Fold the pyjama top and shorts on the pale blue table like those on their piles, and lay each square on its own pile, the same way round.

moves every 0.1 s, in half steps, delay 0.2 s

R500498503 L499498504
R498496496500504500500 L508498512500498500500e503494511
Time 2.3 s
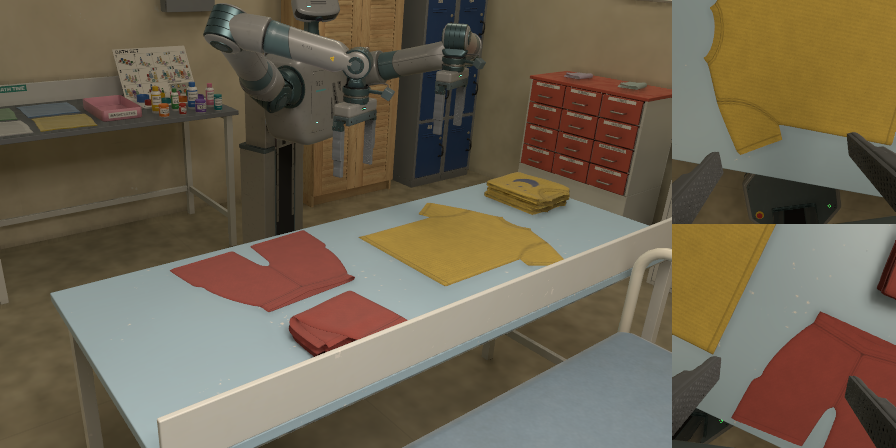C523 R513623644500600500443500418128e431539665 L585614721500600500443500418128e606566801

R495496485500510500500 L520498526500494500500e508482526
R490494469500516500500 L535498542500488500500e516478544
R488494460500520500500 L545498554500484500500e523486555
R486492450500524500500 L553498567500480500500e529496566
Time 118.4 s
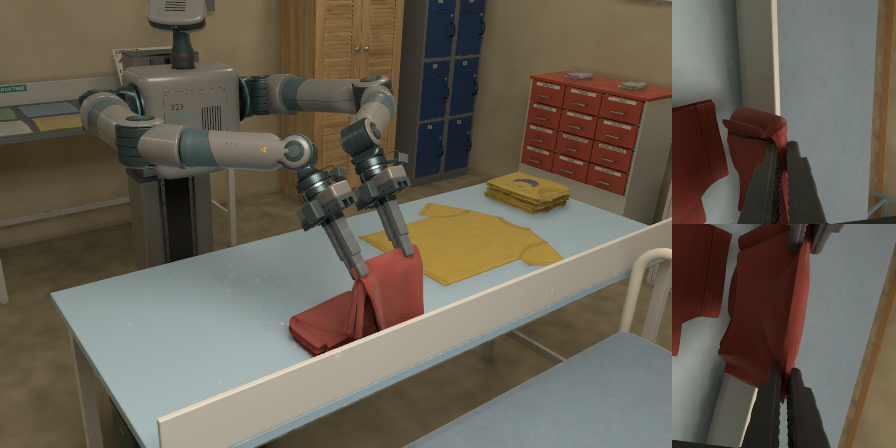C523 R515638524548577459555437445007e399587574 L539638548537577448555437445008e524579667

R484532515496500496500 L484530515496500496500
R478528518496500496500 L480528519496500496500
R476526524496500496500e472512486 L476526524496500496500e509512508
R473522527 L473524527e509506511
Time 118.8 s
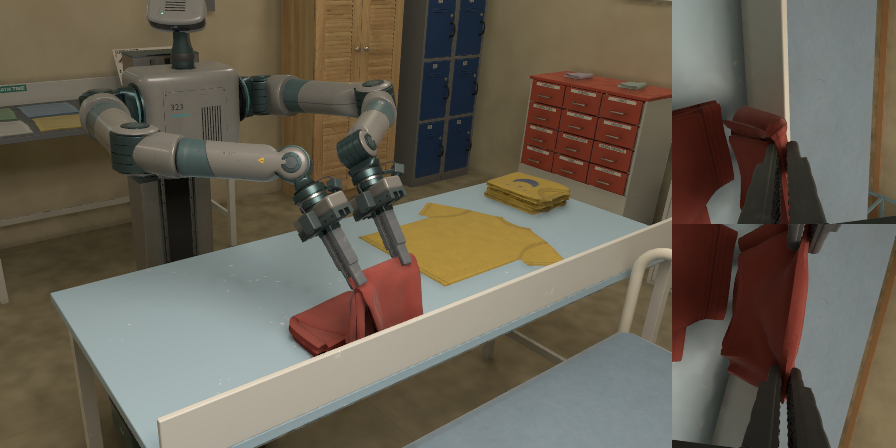C523 R514643525550575457553434446007e396590572 L538643549539575447553435446008e526582669

R468520530497500497500 L469520531497500497500
R465518536 L465518533
R461520537497500497500 L461518537497500497500
R458520540 L460518539
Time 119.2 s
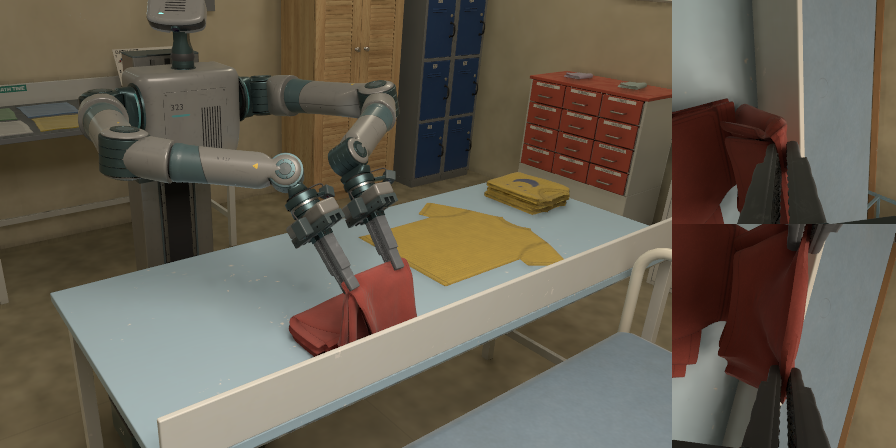C523 R510647529551573456552432448007e391591570 L534647552540574445552433448008e528583671

R458520540497500497500 L460518542
R458518540 L460518542500500497500
R461520537 L462522539500500497500
R465522533500498497500 L466524534
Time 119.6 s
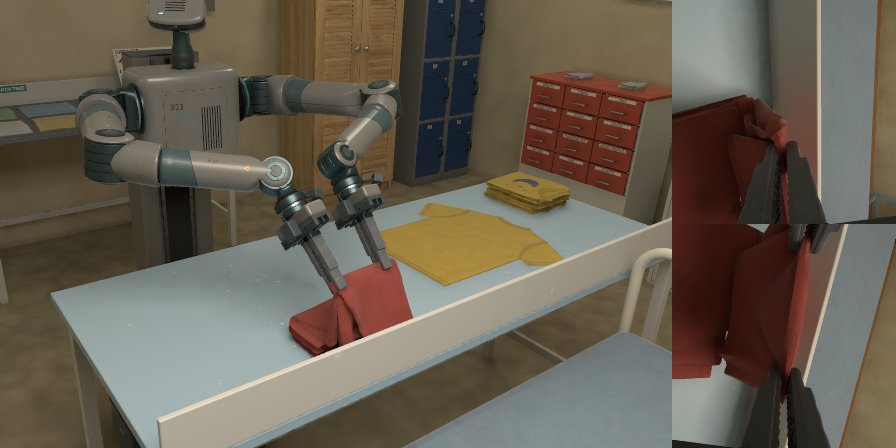C523 R504651534552572455551431449007e384593567 L528650558541572444552431449008e530584674

R470524530 L469526531497500497500
R472528528499500499500 L472526528
R473528527499500499500 L473528527
R473530527 L474528525499500499500
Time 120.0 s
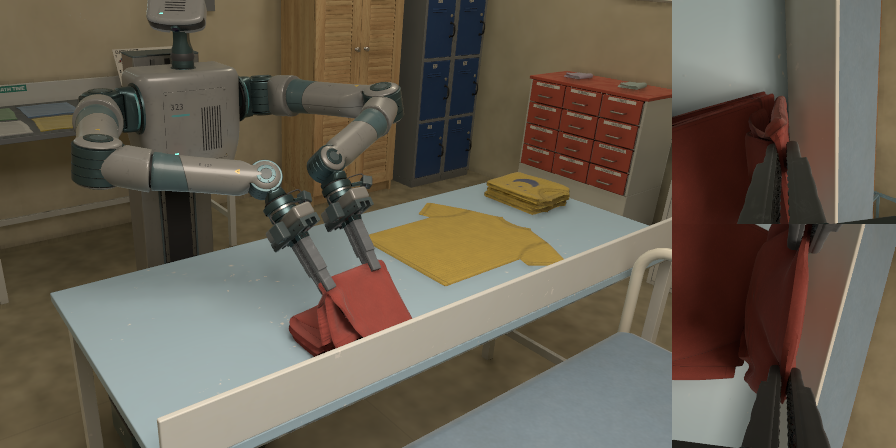C523 R499654539553571454550430449007e378595565 L523654563542572444551431449008e531585676

R474530525497500497500 L474532525499500499500
R474532525497500497500e484524497 L474532525497500497500
R474534525497500497500e484522497 L474532525497500497500
R476532524497500497500 L476532524496500496500e498524496
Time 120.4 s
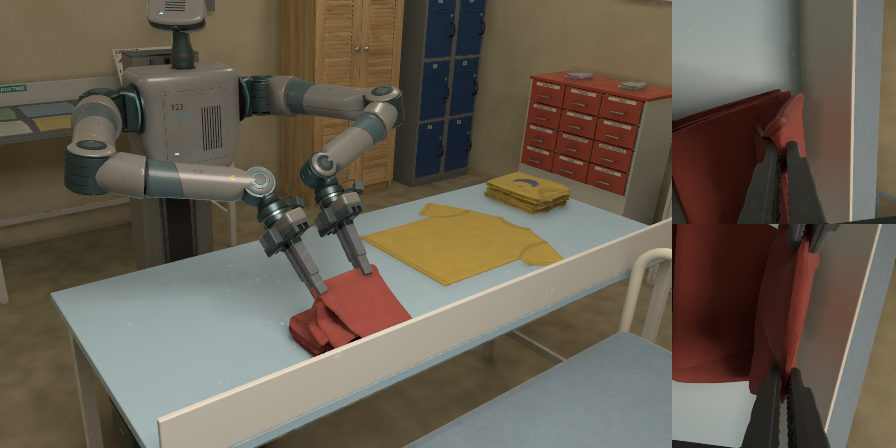C523 R495659543554571454550429450007e375599564 L519659567542571443550430450007e532588676

R476532524497500497500 L476532524
R479530524496500496500 L477532522497500497500
R478530521 L478528521497500497500
R480526519 L480526519
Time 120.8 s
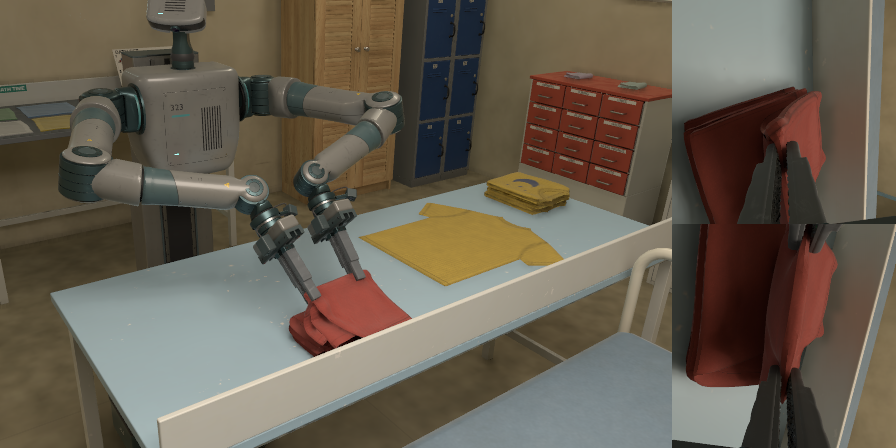C523 R491664547555569453549428451007e372602563 L516664571543569442549428451007e533592677

R481524518 L481524518
R483522519499500499500 L483522519499500499500
R485520516 L484520518
R487516515497500497500 L485518516498500496500
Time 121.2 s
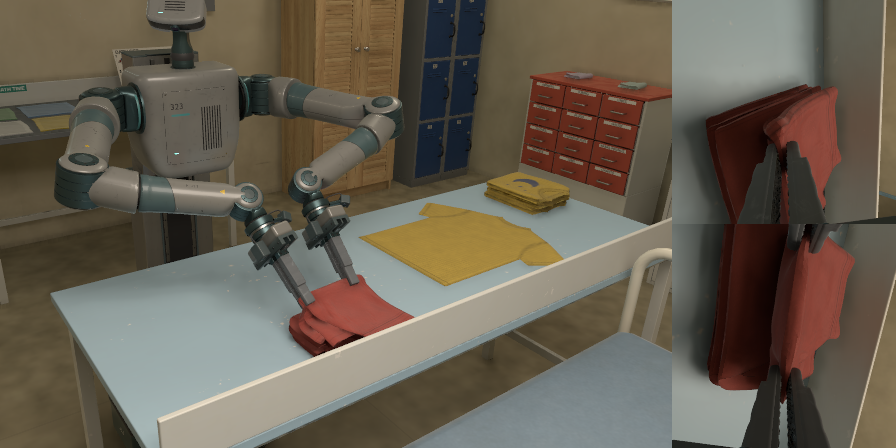C523 R488669550555568452548427452007e370605563 L513669574544568441548427452007e533595677

R491512510
hold
L497500503
R497498503 L497498503500500500500
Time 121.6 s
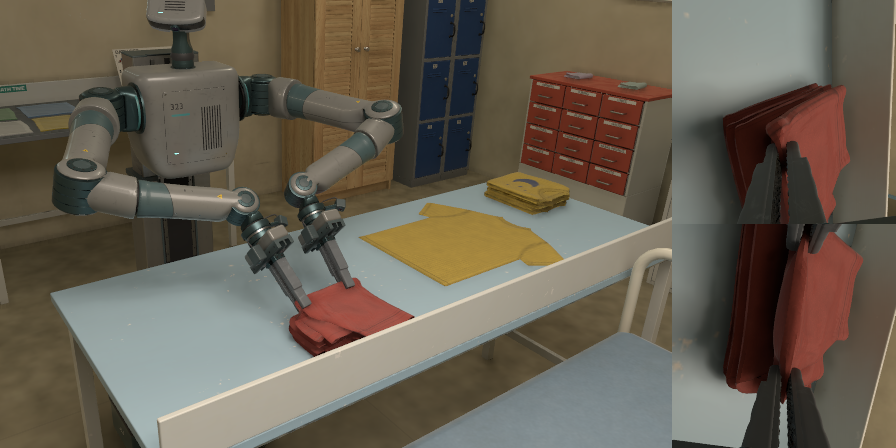C523 R486672552556567451547426453007e368608563 L510672576545567441547426452007e533598676

hold
hold
hold
hold
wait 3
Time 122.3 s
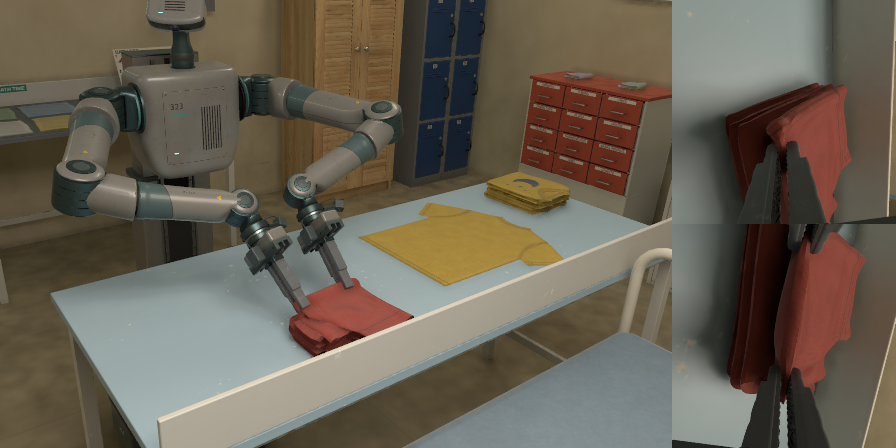C523 R486673552556567451547425453007e368609563 L510673576545567441547426452007e532598676

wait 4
R496500504 L496502504
R492502509501500499500 L492504509499500501500
R489504512 L489506512
R489504512 L488504513
R492502509500500500500 L491502510
R495500506
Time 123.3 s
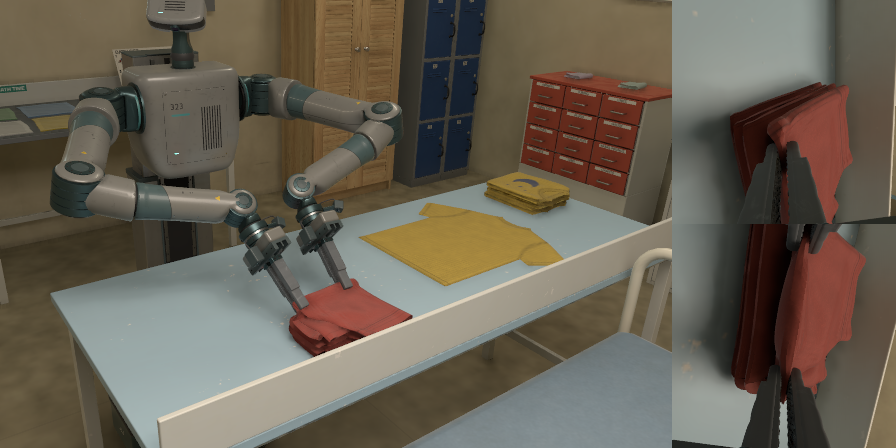C523 R485673553556567451547425452007e367609563 L509673577545567440548426453007e533599677

hold
hold
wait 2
R501494501500500500509 L500494500499502499509
R503492500499500501519 L503492497499502499519
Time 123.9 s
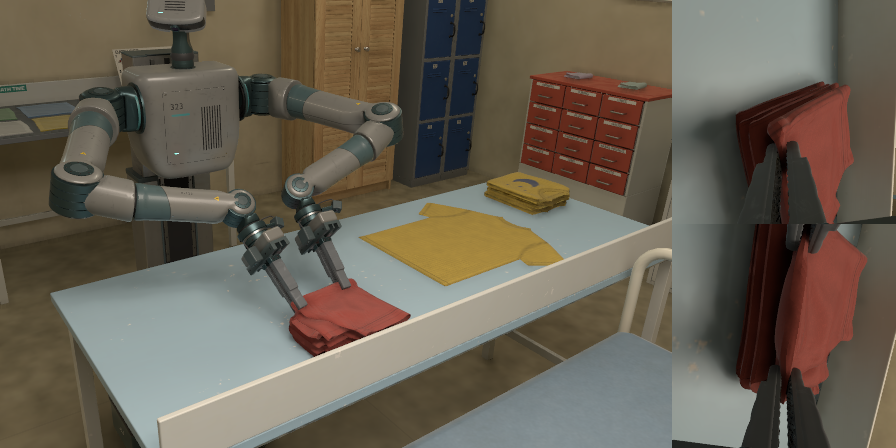C523 R484674554556567451547426452007e367610563 L508674578545567440548426453007e533599677

R506488497 L504488496
R507488495 L506490497
R504490496
R500492500 L501492501
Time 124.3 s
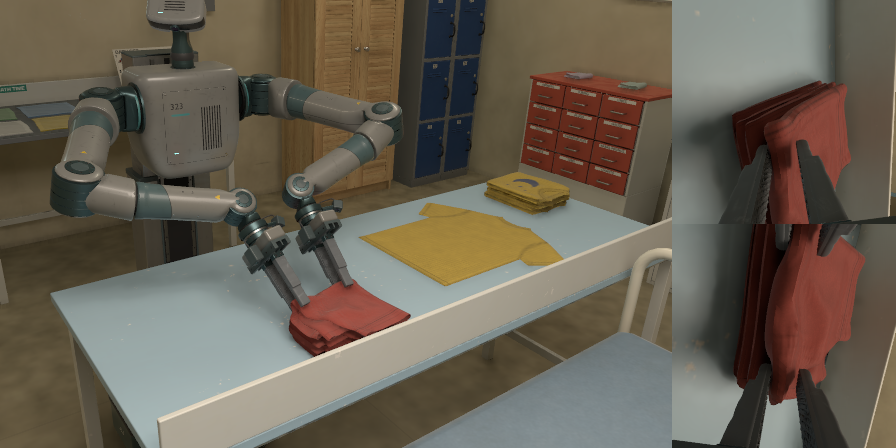C523 R485673554556567451547426453026e368609563 L509673577544566440547426453026e533599677

R495494506 L495492506
R488492511 L491492510
R484490515 L484490515e495492493
R480488519 L480488519
